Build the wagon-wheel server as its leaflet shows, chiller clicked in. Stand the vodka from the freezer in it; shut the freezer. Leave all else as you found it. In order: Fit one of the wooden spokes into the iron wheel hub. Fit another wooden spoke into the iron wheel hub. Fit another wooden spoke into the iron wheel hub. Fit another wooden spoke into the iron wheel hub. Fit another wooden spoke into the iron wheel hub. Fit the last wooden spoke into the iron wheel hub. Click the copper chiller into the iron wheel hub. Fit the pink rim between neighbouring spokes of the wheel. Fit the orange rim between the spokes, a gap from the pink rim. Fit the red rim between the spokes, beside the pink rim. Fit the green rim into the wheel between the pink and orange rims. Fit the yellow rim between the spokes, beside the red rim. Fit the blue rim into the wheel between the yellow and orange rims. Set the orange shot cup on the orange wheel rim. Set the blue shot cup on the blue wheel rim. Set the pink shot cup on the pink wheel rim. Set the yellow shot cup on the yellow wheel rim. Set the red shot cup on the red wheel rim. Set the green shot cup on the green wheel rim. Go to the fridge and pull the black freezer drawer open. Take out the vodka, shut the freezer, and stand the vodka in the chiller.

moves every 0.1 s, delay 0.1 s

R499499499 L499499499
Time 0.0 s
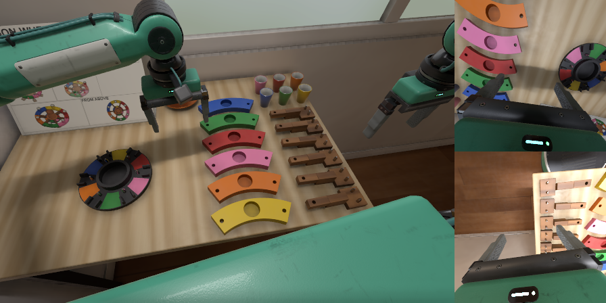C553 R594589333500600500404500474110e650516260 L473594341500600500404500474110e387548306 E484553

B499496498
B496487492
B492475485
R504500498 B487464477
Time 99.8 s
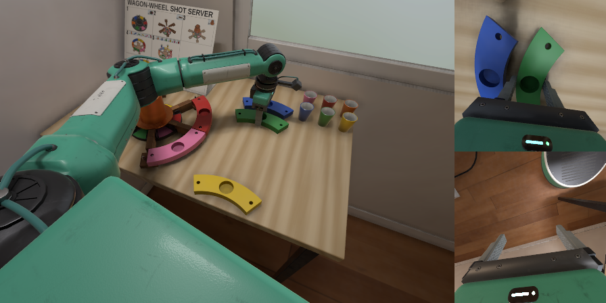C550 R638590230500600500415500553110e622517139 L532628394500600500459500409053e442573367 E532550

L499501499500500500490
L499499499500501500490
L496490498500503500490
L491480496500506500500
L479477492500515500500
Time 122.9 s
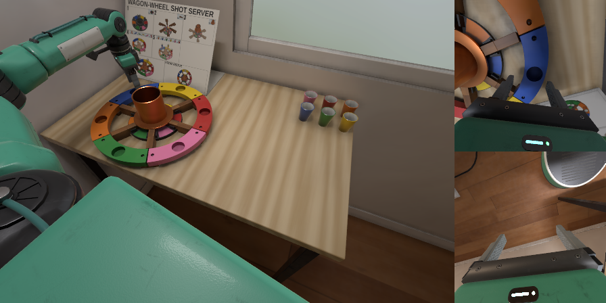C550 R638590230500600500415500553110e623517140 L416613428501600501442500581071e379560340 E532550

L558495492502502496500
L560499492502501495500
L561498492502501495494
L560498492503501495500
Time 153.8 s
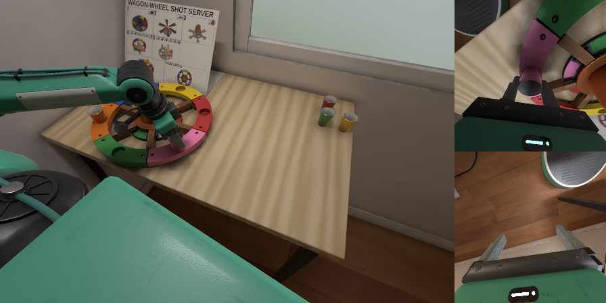C550 R638590230500600500415500553110e623517140 L465616357522597512453500588046e364554322 E532550

hold
hold
hold
L500502500500500500518
hold
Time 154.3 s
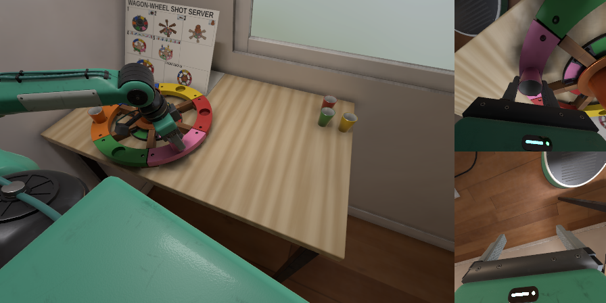C550 R638590231500600500415500553110e623517140 L465617357522597512453500588046e364554322 E532550

hold
L499499499
L499496499
L499487499
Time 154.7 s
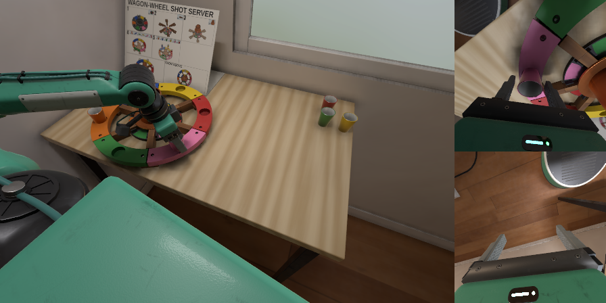C550 R638590230500600500415500553110e623517140 L465618357522597512453500588064e364554322 E532550

L502476499
L512468501
L525465504
L542478508
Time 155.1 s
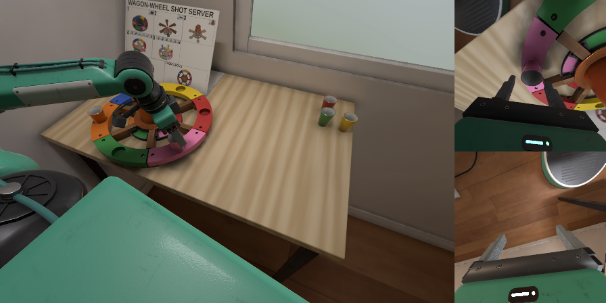C550 R638590231500600500415500553110e623517140 L469607358522597512453500588064e368556328 E532550

L555494511e548515556
L561502512
L561501511500500500500
L560501510
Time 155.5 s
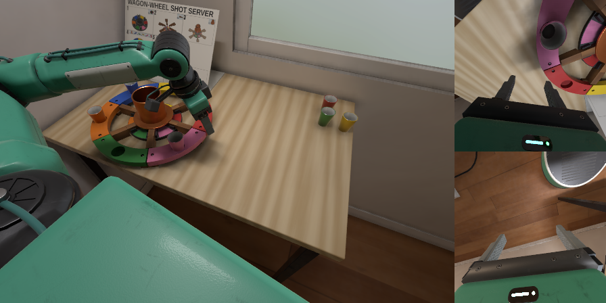C550 R638590230500600500415500553110e623517140 L489603362522597512453500588064e385560345 E532550

L560501511
L560502511
L560502512e559505524
L560501512e559503519
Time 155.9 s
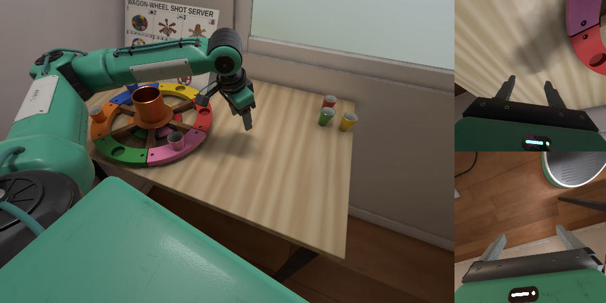C550 R638590230500600500415500553110e622517140 L516604366521597511453500588064e411565361 E532550

L560501512e560502515
L560502511e560502511
L560501512e560500507
L560501512500500499500
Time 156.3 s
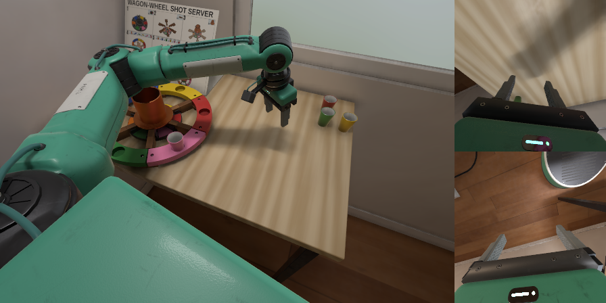C550 R638590230500600500415500553110e622517139 L542605371521597512453500588064e438566368 E532550

L560501512
L560502513
L559502513
L560502513
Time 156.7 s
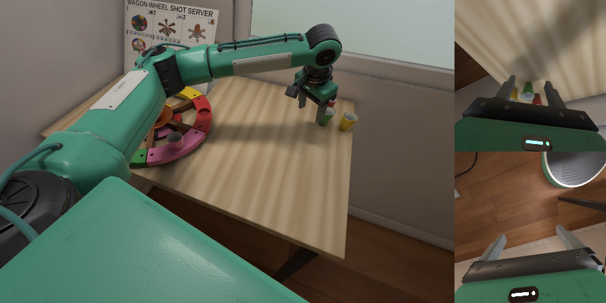C550 R637590230500600500415500553110e622517139 L569606376521597511453500588064e464566367 E532550

L558502513
L554502512e559492478
L548503511
L533506508
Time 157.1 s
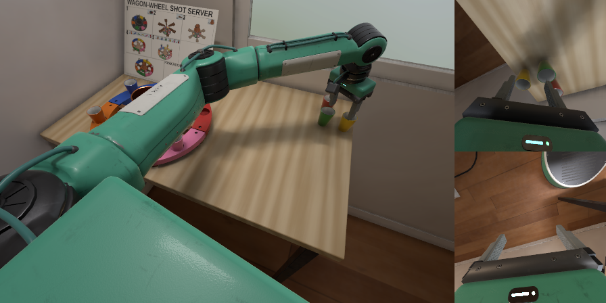C550 R637590230500600500415500553110e622517139 L594608381521597511453500588064e491564359 E532550

L518510505
L506507504
hold
hold
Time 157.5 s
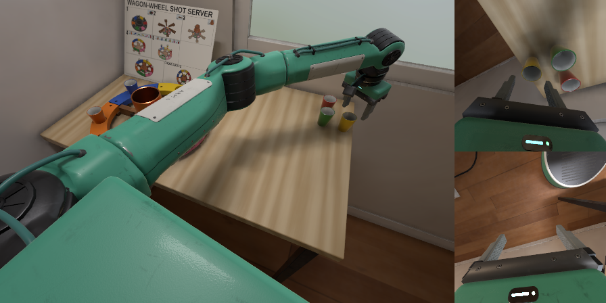C550 R637590230500600500415500553110e621517139 L605611383521597512453500588064e502564353 E532550

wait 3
L498499500
hold
L498499500
hold
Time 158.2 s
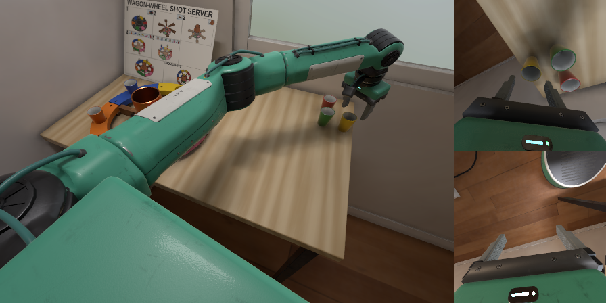C550 R637590230500600500415500553110e622517139 L605611383522597512453500588064e502564353 E532550

hold
L497505500500501500500
L496512499
L496517499
L497517500
